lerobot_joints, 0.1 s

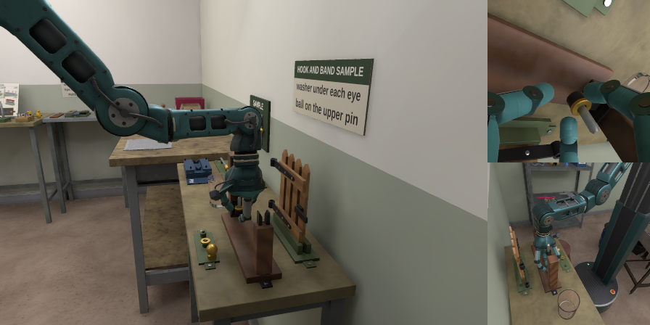R joints -4 31 58 -13 -91 -77, 551 78 916, 7 45 -89, 13 88 46, 34, tips 0 -25 152, 22 13 153, -22 13 152. Torso joints 836. Camera 264 -640 1277, 36 89 -29, 93 -38 1
{"j1.pos": -4.4, "j2.pos": 30.5, "j3.pos": 58.3, "j4.pos": -12.6, "j5.pos": -91.3, "j6.pos": -77.1, "grip.pos": 23, "thumb_x.pos": 0.0, "thumb_y.pos": -25.2, "thumb_z.pos": 152.3, "index_x.pos": 22.0, "index_y.pos": 12.7, "index_z.pos": 152.6, "middle_x.pos": -22.1, "middle_y.pos": 12.7, "middle_z.pos": 152.2, "t1.pos": 836.0}

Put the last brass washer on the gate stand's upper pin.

{"j1.pos": -4.1, "j2.pos": 27.9, "j3.pos": 64.3, "j4.pos": -14.8, "j5.pos": -94.1, "j6.pos": -80.7, "grip.pos": 23, "thumb_x.pos": 0.0, "thumb_y.pos": -25.2, "thumb_z.pos": 152.3, "index_x.pos": 21.9, "index_y.pos": 12.2, "index_z.pos": 152.7, "middle_x.pos": -21.9, "middle_y.pos": 12.2, "middle_z.pos": 152.2, "t1.pos": 836.0}
